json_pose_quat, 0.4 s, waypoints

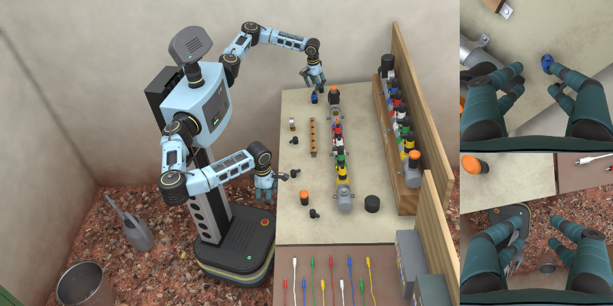R 406 -251 216, 0 0 -100, 12 -99 0, 35, tips 18 -25 131, 19 26 131, -19 25 131, -19 -25 131. L 349 566 131, 0 -1 -100, -86 51 0, 34, tips 18 25 131, 19 -25 131, -19 -25 131, -19 25 131. Base. Camera 902 -1130 1380, -42 61 -67, 89 40 -20
{"right": {"position": [0.406, -0.251, 0.216], "rotation": [0.000, -0.998, -0.059, 0.001], "gripper": 0.035, "thumb": [0.018, -0.025, 0.131], "index": [0.019, 0.026, 0.131], "middle": [-0.019, 0.025, 0.131], "ring": [-0.019, -0.025, 0.131]}, "left": {"position": [0.349, 0.566, 0.131], "rotation": [0.004, 0.497, -0.868, 0.003], "gripper": 0.034, "thumb": [0.018, 0.025, 0.131], "index": [0.019, -0.025, 0.131], "middle": [-0.019, -0.025, 0.131], "ring": [-0.019, 0.025, 0.131]}, "base": [0.000, 0.000, 0.000]}

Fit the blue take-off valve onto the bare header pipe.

{"right": {"rotation": [-0.001, -0.998, -0.059, 0.003], "thumb": [0.019, -0.025, 0.131], "ring": [-0.019, -0.026, 0.131]}, "left": {"position": [0.332, 0.595, 0.095], "rotation": [0.000, 0.541, -0.841, -0.001], "gripper": 0.035, "thumb": [0.018, 0.026, 0.131], "middle": [-0.019, -0.026, 0.131]}}
